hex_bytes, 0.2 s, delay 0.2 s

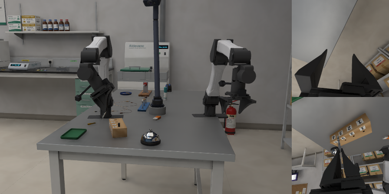R -187 290 1162, 56 82 -12, 23 -1 97, 8. L 383 293 1153, -3 100 -2, 99 3 11, 75. Camera 404, 0 19 98, 100 0 0

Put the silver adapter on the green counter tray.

8E97AF7B27EF9B47E6F18800800800800800800000
